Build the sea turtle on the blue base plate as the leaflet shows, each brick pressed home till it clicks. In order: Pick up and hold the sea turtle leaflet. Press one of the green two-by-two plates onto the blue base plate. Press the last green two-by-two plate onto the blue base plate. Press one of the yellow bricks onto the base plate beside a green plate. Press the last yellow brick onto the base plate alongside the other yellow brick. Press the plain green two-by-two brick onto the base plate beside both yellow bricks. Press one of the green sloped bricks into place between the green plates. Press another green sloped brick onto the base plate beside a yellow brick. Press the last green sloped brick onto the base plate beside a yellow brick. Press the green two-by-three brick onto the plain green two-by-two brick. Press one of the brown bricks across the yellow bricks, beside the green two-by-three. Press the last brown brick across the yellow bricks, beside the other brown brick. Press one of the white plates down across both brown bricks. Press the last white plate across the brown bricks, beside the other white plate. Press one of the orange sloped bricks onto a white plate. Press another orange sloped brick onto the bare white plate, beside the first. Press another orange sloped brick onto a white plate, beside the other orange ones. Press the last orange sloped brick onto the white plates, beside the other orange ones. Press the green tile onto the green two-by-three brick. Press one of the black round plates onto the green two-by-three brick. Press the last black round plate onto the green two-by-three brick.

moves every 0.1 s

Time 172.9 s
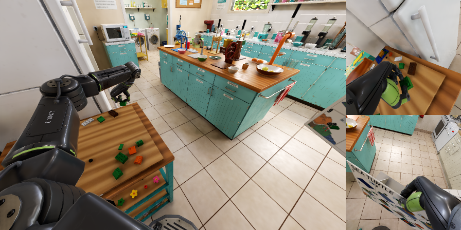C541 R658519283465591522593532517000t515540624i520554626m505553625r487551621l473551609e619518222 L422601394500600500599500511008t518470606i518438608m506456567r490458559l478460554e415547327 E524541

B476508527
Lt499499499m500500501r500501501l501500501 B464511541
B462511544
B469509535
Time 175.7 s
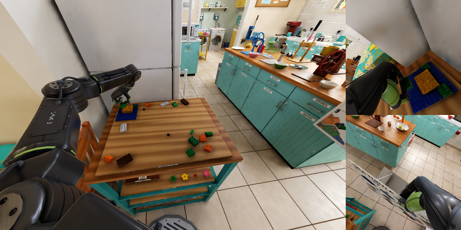C541 R658519283465591522593531517000t515540624i519554626m505554625r488550622l473551609e619518222 L422606394500600500599500511008t517470606i518438608m506456568r490459560l479460555e415549327 E524541

L499520499
L499514499
L500507500
L500502499501500500500
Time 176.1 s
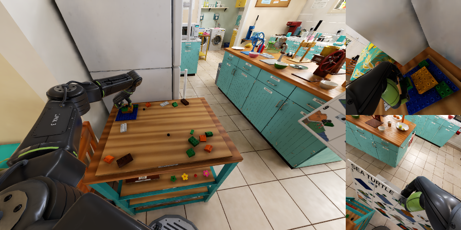C541 R658519283465591522593532517000t515541624i519554626m505554625r488551622l473551609e619518222 L421612394500600500599500511008t517470606i518438608m506456568r490459560l479460555e415552327 E524541

hold
hold
hold
L499504498501500502500
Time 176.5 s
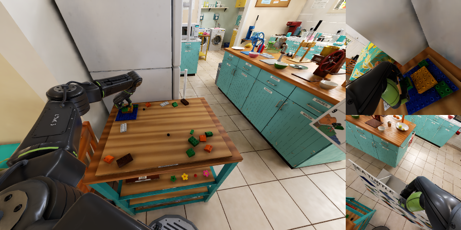C541 R658519283465591522593531517000t515541624i519554626m505554625r488551622l473551609e619518222 L422613394500600501599500511008t517470606i518438608m506456568r490459560l479460555e415552327 E524541

L499510497503500503500
L499514498
L499514499501500501500
L500511499
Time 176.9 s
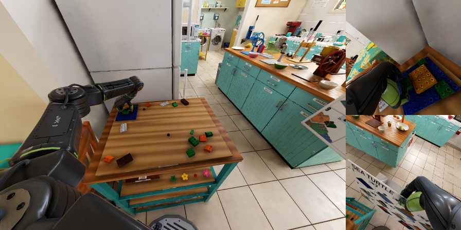C541 R658519283465591522593532517000t515541624i519554626m505554625r488551622l473551609e619518222 L421618394496600503599503511008t517470606i518438608m506456568r490459560l479460555e415555327 E524541

L500507499
L500503500
L499501500
hold
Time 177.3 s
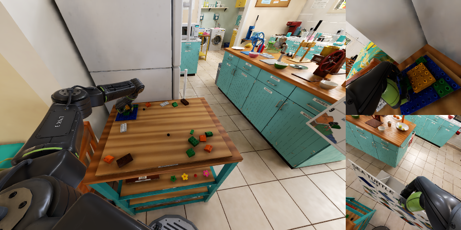C541 R658519283465591522593532517000t515541624i519554626m505554625r488551622l473551609e619518222 L422620394496600503599504511008t517470606i518438608m506456568r490459560l479460555e415556328 E524541

L499500499
L499500499
hold
L499500499
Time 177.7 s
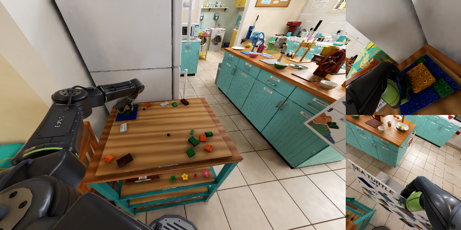C541 R658519283465591522593532517000t515541624i519554626m505554625r488551622l473551609e619518222 L421621394496600503599503511008t517470606i518438608m506456568r490459560l479460555e415556328 E524541

L499501499
Rt501518492i500485493
hold
hold
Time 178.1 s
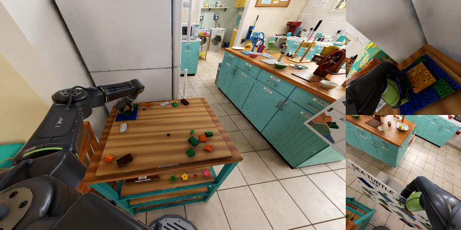C541 R658519283465591522593532517000t515541624i519554625m505554625r488551622l473551609e619518222 L421621394496600503599504511008t517470606i518438608m506456568r490459560l479460555e415556328 E524541

L500501500
L499503500
L499506499
L499508499t501498500
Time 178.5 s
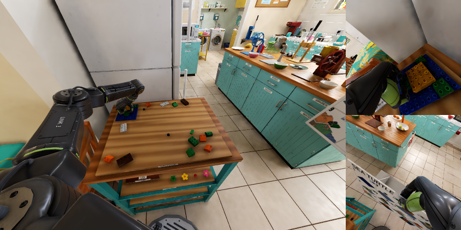C541 R658519283465591522593532517000t515540624i519554625m505553625r488551622l473551609e619518223 L421622394496600504599504511008t517470606i518438607m506456568r490459560l479460555e416557328 E524541

L499509500
L498509500i501504499m500500499r500499499l500500499
L498510500t501498500i501505499m500499498r500499498l500499498
L498511500t501497499m500500497
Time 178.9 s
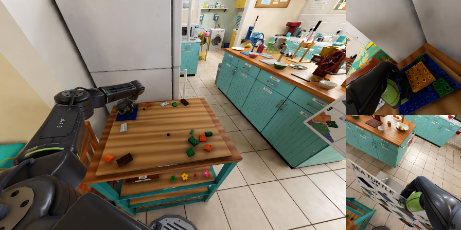C541 R658519284465591522593532517000t515541624i519554625m505553625r488551622l473551609e618518224 L421623395496600504599503511007t517469605i518437607m506456567r490458559l478460554e416557329 E524541

Li501506498m500500497r500499498l500499498
L497511500m500499497r500499498
Lr500499498l500499498
hold
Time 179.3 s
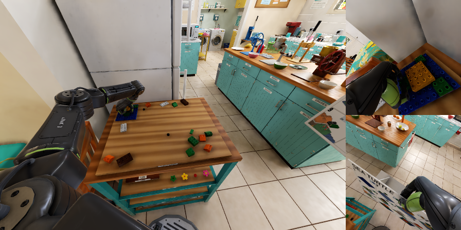C541 R658519284465591522593532517000t515540624i519554625m505553625r488551622l473551609e618518224 L421623395496600504599503511008t517469605i518436607m506455563r490457557l478458552e416557329 E524541

hold
L497505500t500499500i500503500
L497499500t500500501i500501500l500500501
L497494500t500502500i500498500
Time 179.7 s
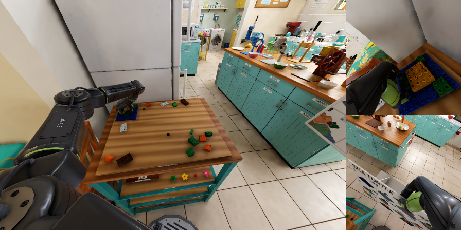C541 R658519284465591522593532517000t515540624i519554625m505553625r488551622l473551609e618518223 L421622395496600503599503511008t517469605i518437607m506455563r490457556l478458551e416557328 E524541

L498488499t500504501i500496500
L499479498
L499475498t500503500m500501504r500502504l500500501
L500483499m500502507r500501504l501503503
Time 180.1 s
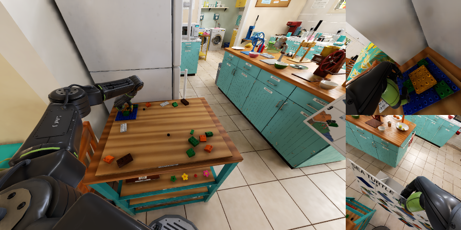C541 R658519283465591522593532517000t515540624i519554625m505553625r488551622l473551609e619518222 L421615394496600503599503511014t517473606i518433607m506455564r490458557l478458552e414554327 E524541

R499498499 L500494499t500501500m500502508r500500504l501502503
Li499499500m500500506r500500504l501502505
Lm500500504
Ll500501504
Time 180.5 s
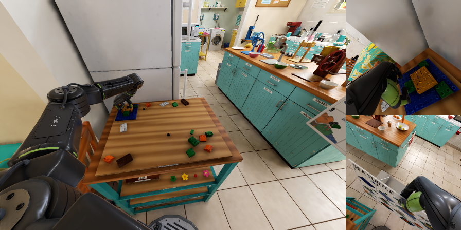C541 R658519283465591522593532517000t515540624i519554625m505553625r488550622l473551609e619518222 L421614394496600503599503511014t517474606i517432607m506457572r490458562l479461557e414554327 E524541

Lr500500502l500500502
L504499497t501495500i501504500m500500501r500501503
Rt501518493i501486494m500499499r500497498 L513499495500502500500
L524498491500506500500i500504500r500501501
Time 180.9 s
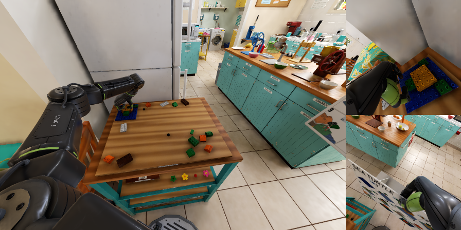C541 R658519283465591522593532517000t515540624i519554625m505553625r488550621l473551609e619518222 L424614393496600503599503510009t518470606i518435607m506457574r490459566l478461559e415554327 E524541

L534498488499512500500i500504500e502495500
Ri500487495r500498499 L541498485499516499500e503493501
L546498483500517499500t499499500
L548498483500517500500t499501500
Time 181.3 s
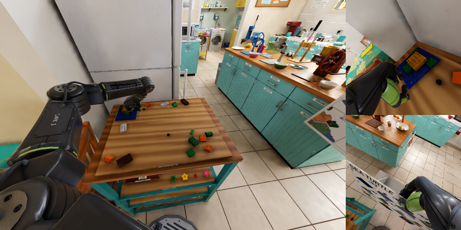C541 R658519283465591522593532517000t516540624i523554626m505554625r487551621l473551609e619518222 L441614387497600503599503488006t518468606i518438607m506457574r490460566l478461559e416552328 E524541

Ri498489495 L548498483499517500500t500498499i501504499m500500497r500500497l501500498
L548498482499516499500t501500500i500501500m500499500r499500500l501500500
L548498482499516499500t500497499i500503499m500499499r500500499l500500499e519497507
L548498483499516499500t500500501i500499501m500500502r500500502l500500501e523497508
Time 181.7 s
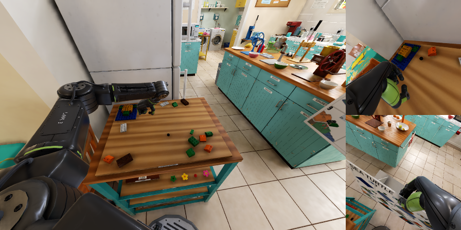C541 R658519283465591522593532517000t516541624i523554626m505554625r487551621l473551609e619518222 L460613381498600503594503467004t518468606i518440607m506457573r490460565l479461559e422552330 E524541

L548498483499516499500i500499501r500500501l500500501e523497507
L548498483500516499500
Rt500517493i498487495 L547498483500516500500
L548498483499517500500
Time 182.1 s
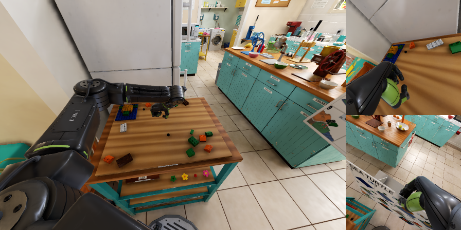C541 R658519283465591522593532517000t516541624i523554626m505554625r487551621l473551609e618518222 L484613373499600503582502443004t518467607i518439608m506457574r490460566l479461559e433551333 E524541

L547498483499517500500e532499505
L548498483499516499500e531496503
L548498483500516499500
L547499483500516500500
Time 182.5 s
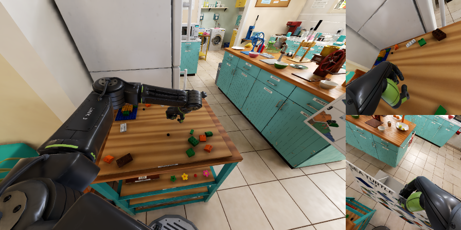C541 R658519283465591522593532517000t516540624i523554626m505554625r487551621l473551609e618518222 L503612366500600501568501426004t518467607i518439608m506457574r490460566l479461559e447550335 E524541

Rm500499500r501496498 L547497483500516500500
L547498483499516499500e536497497
L548498483499516499500
L547498483499517500500
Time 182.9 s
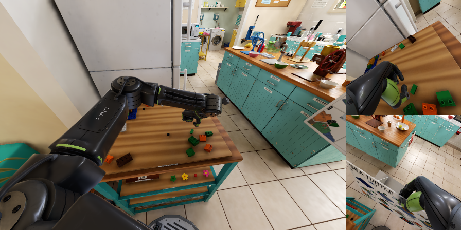C541 R658518283465591522593532517000t516540624i523554626m505554625r487551621l473551609e618517223 L526611358500600501545501411004t518467607i518439608m506457574r490460566l479461559e462549334 E524541

L545498483500518500500
L539499486500515499500
L531500489500511499500
L520503492500507499500
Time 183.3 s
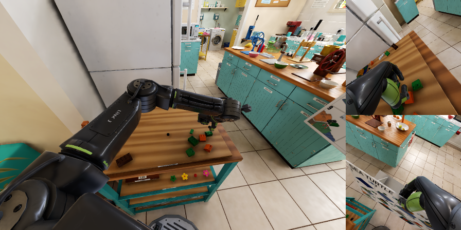C541 R657518283465591522593532517000t516540624i523554626m505554625r487551621l473551609e618517223 L544611352500600500525500403004t518467607i518439608m506457574r490460566l479461559e473550331 E524541

L510506495e512501496
L503506498e506501498
hold
hold
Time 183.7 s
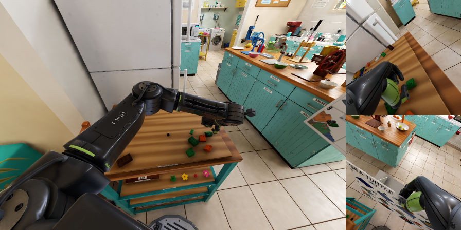C541 R657519283465591522593532517000t516540624i523554626m505554625r487551621l473551609e618518222 L547614351500600500522500402004t518467607i518439608m506457574r490460566l479461559e476552330 E524541

hold
hold
hold
Rt499517493i497486494
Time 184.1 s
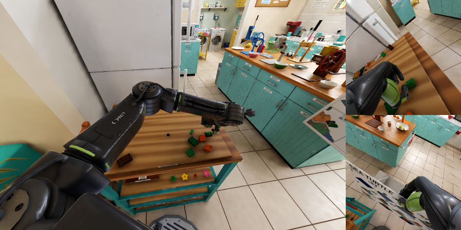C541 R657519283465591522593532517000t516540624i523554626m505554625r487551621l473551609e618518222 L547614351500600500522500402004t518467607i518439608m506457574r490460566l479461559e476552330 E524541

L498499500
hold
hold
hold
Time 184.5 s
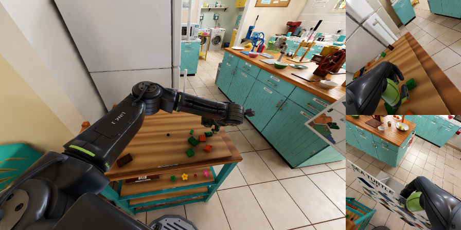C541 R657519283465591522593532517000t516541624i521554626m505554625r487551621l473551609e618518222 L547614351500600500522500402004t518467607i518439608m506457574r490460566l479461559e476552330 E524541

L499507500
L500516500
L500519500499500501500
L499515500
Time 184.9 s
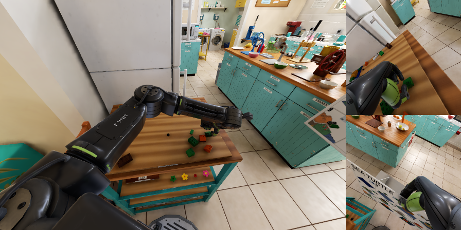C541 R657519283465591522593532517000t516541624i521554626m505554625r487551621l473551609e618518222 L547620351500600499522500402004t518467607i518439608m506457574r490460566l479461559e477555330 E524541

L498510499
L498506498
L499502499
hold
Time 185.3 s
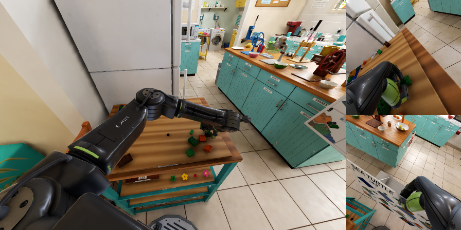C541 R657519283465591522593532517000t516541624i521554626m505554625r487551621l473551609e618518222 L547624351499600499522499402004t518467607i518439608m506457574r490460566l479461559e477557330 E524541

hold
hold
Lt500495500i500505500
hold
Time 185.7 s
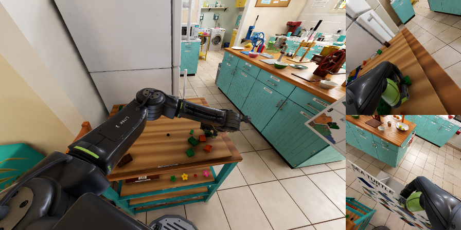C541 R657519283465591522593532517000t516541624i521554626m505554625r487551621l473551609e618518222 L547624351499600499522499402003t518466607i518440608m506457574r490460566l479461559e477557329 E524541

Li501505500
Li501505500
Lt500499500i501505500
Lt500502499i500501499
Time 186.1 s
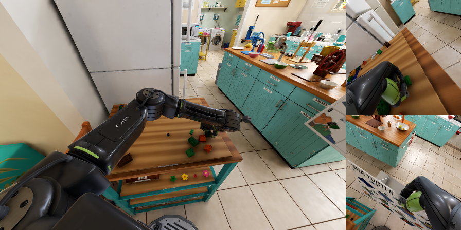C541 R657519283465591522593532517000t516541624i521554626m505554625r487551621l473551609e618518222 L547623351499600499522500402000t518463607i519445609m506457574r490460566l479461559e477557330 E524541

Lt500499497i500503497m500500498r500500498l500500499
Lt501496497i501506497m500500497r500500497l501500497
Lt501495498m500500497r500500497
Lt500497499i500503499m500500497r500500497l501499497
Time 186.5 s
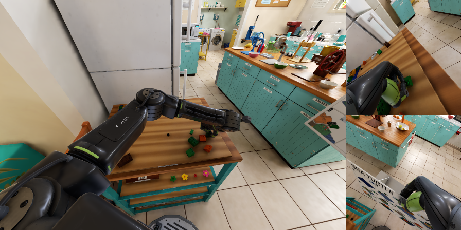C541 R657519283465591522593532517000t516541624i521554626m505554625r487551621l473551609e618518222 L547624351499600499522499402000t518461605i520449607m506457571r490460563l479461557e477557329 E524541

Lt500499501i500501500m500500497r500500497
L498500499m500500497l500499498
Lr500499498
Lm500499499
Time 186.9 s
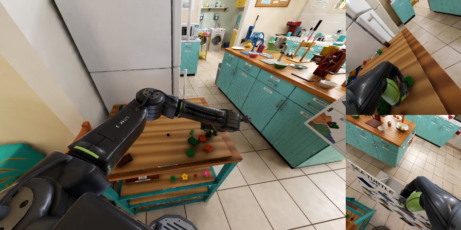C541 R657519283465591522593532517000t516541624i521554626m505554625r487551621l473551609e618518222 L547624351499600499522500402000t518461605i520449607m506457568r490459560l479460554e477557330 E524541

L498501499t500499500i500502499
Lt500498500m500499499
Lt500498499i500503498r500499499l500500499
Lt500497499m500500498r500499498
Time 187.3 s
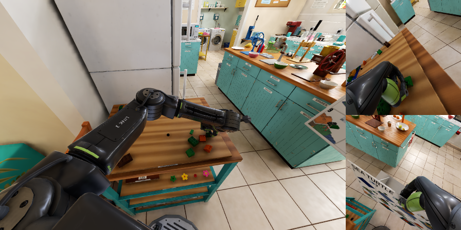C541 R657519283465591522593532517000t516541624i521554626m505554625r487551621l473551609e618518222 L547624351499600499522500402000t518461605i519449607m506456567r490459560l479460554e477557330 E524541

Li501504498m500500497l500499498
Rt499517493i499485493 L498500499t500498499i500503498m500500499l500500499
L498498499t500501500i500498500m500500502r500500502l500500502
L499496499t500505502i499492501m500501508r500503504l501502506
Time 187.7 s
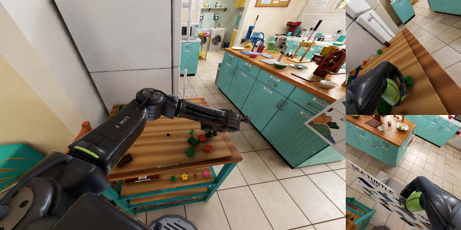C541 R657519283465591522593532517000t515541624i520554625m505554625r487551621l473551609e618518222 L547624351499600499522499402000t518461605i519449607m507456566r490458558l478459553e477557330 E524541

L499494500t500506502i499490501m500500505r500502507l500501504
L499491500t500505501m500500502l500500503
L498488499m500500502l500500502
L498485499m500501503
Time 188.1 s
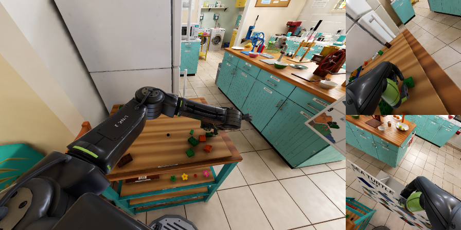C541 R657519283465591522593532517000t515541624i519554625m505554625r487551621l473551609e618518222 L547620351499600499522499402004t518467606i518439608m507456571r490460565l478460558e477556330 E524541

L498483500m500500503r500500501
L499486500e502491499
hold
hold
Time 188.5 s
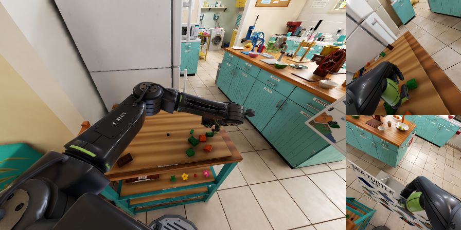C541 R657518283465591522593532517000t515541624i519554625m505554625r487551621l473551609e618518223 L547615351499600499522499402004t518467606i518439608m507456574r490460566l478461559e476552330 E524541

hold
hold
L499496499501504499500
L500493498501507499500
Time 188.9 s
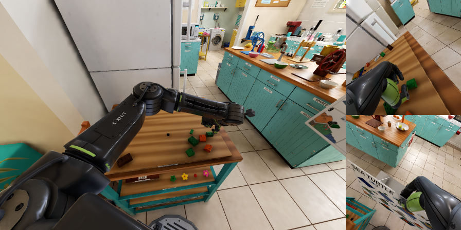C541 R657518283465591522593532517000t515541624i519554625m505554625r487551621l473551609e618518223 L547615351499600499521500402004t518467606i518439608m507456574r490460566l478461559e476552330 E524541

L500491498501509499500
L501492498500510499500
L501499498500507500500
L500505499
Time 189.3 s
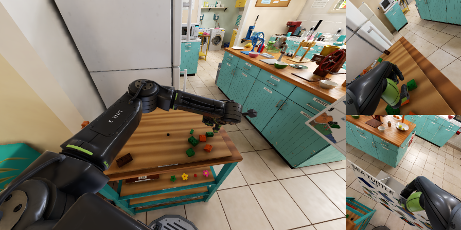C541 R657518283465591522593532517000t515541624i519554625m505554625r487551621l473551609e618518223 L548612351500600500508500400004t518467606i518439608m507456574r490460566l478461559e473550331 E524541

L499505499
hold
hold
hold
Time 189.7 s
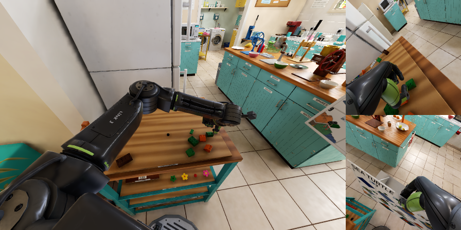C541 R658518283465591522593532517000t515541624i519554625m505554625r487551621l473551609e618518223 L548614350500600500507500400004t518467606i518439608m507456574r490460566l478461559e473551331 E524541

L498508500
L499516500500501500500
L499518499
L499515499e502507499
